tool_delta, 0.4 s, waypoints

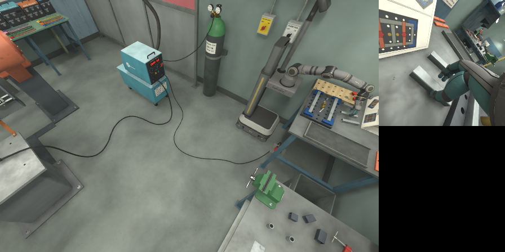R 1400 1105 876, 0 100 0, -42 0 -91, 36, tips 13 15 104, 18 63 105, 4 64 105. Base. Camera 1325, -1 83 56, 100 2 0

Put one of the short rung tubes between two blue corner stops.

R500498519501501499491t500505500i500496500m500496500 B500500500
